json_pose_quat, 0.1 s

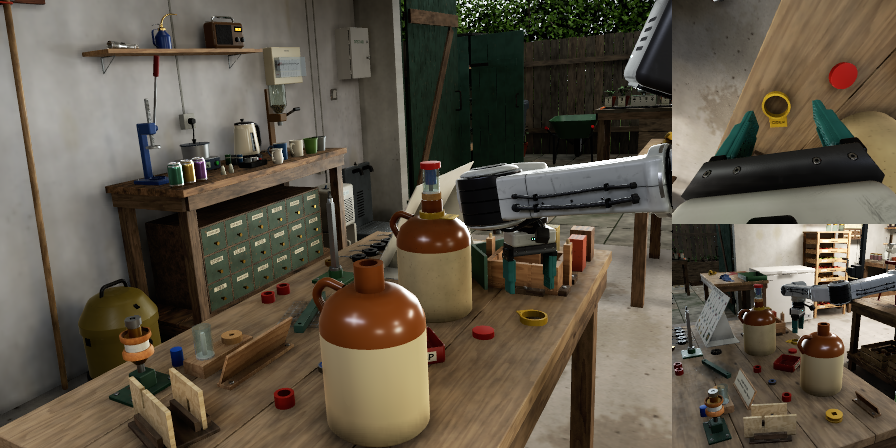R 607 -485 95, 0 0 -100, 89 45 0, 77. Base. Camera 599 769 551, 32 -92 -24, -95 -31 -8
{"arm": {"position": [0.607, -0.485, 0.095], "rotation": [0.001, -0.524, -0.852, -0.002], "gripper": 0.077}, "base": [0.000, 0.000, 0.000]}

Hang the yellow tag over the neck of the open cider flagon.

{"arm": {"position": [0.602, -0.507, 0.065], "rotation": [0.001, -0.561, -0.828, -0.002]}}
